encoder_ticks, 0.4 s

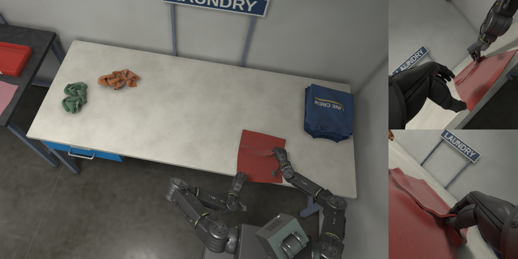R joints 59 27 -98 69 -36 -29 119, 666 -78 833, 54 20 -82, 77 27 58, 0, tips 14 31 105, 19 43 106, 3 43 107, -10 38 101, -24 40 92. L joints 59 49 -115 128 -35 -73 107, 431 98 887, 55 -15 -82, -79 22 -57, 60, tips 12 -3 105, 18 -75 105, 3 -76 105, -11 -76 102, -23 -77 91. Torso joints 764. Base. Camera -99 302 2467, 45 6 -89, 18 -98 2
2723,2351,934,2829,1633,1715,3398,0,14,31,105,19,43,106,3,43,107,-10,38,101,-24,40,92,2723,2602,740,3505,1645,1216,3262,60,12,-3,105,18,-75,105,3,-76,105,-11,-76,102,-23,-77,91,764,0,0,2048

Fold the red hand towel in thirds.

2699,2338,948,2801,1595,1723,3420,0,14,53,97,17,31,101,4,35,103,-10,37,101,-24,40,92,2723,2602,740,3504,1646,1217,3263,60,12,-3,105,18,-75,105,3,-76,105,-11,-76,102,-23,-77,91,764,0,0,2048
